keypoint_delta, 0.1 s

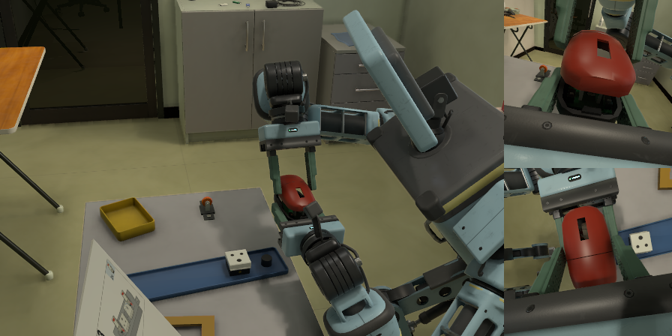R 98 547 922, 13 86 -49, -96 -1 -28, 60. L 97 597 922, -29 0 96, 96 2 29, 60. Camera 734, 1 48 88, 100 -3 0

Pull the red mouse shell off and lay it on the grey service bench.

R500487500491501497511501503 L500500500490500497510500503
